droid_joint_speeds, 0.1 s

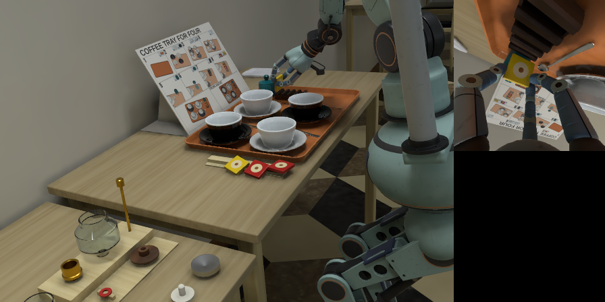R joints 45 27 126 116 42 120, 428 -276 836, 73 1 -68, 0 100 2, 33, tips 0 -51 148, 9 3 147, -10 8 148. Torso joints 190. Base. Camera -247 1150 1305, 49 -77 -41, -86 -50 -11

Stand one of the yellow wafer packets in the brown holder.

[0.06, -0.03, -0.21, -0.75, -0.22, 0.75, 0.87, 0.000, 0.000, 0.000, 0.000, 0.000, 0.000, 0.000, 0.000, 0.000, 0.000, 0.000, 0.000, 0.00]
